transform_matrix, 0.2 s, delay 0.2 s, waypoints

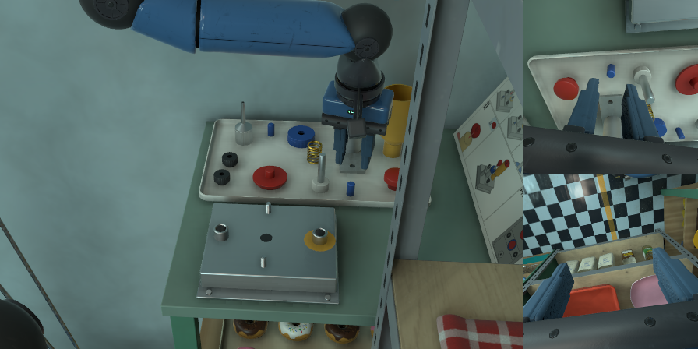R 341 -310 162, 0 0 -100, 0 100 0, 94. L 586 302 91, 3 13 -99, -97 24 1, 29. Base. Camera 518 -504 682, -7 78 -62, 100 9 -1
right matrix: -1.000 0.000 0.001 0.341 0.000 1.000 0.000 -0.310 -0.001 0.000 -1.000 0.162; gripper: 0.094
left matrix: -0.235 -0.972 0.025 0.586 -0.964 0.236 0.126 0.302 -0.128 0.005 -0.992 0.091; gripper: 0.029
base: 0.000 0.000 0.000

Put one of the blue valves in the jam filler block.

right matrix: -1.000 0.000 0.000 0.341 0.000 1.000 0.000 -0.310 0.000 0.000 -1.000 0.162
left matrix: -0.079 -0.997 0.010 0.586 -0.986 0.080 0.146 0.304 -0.146 0.002 -0.989 0.059
base: 0.000 0.000 -0.001
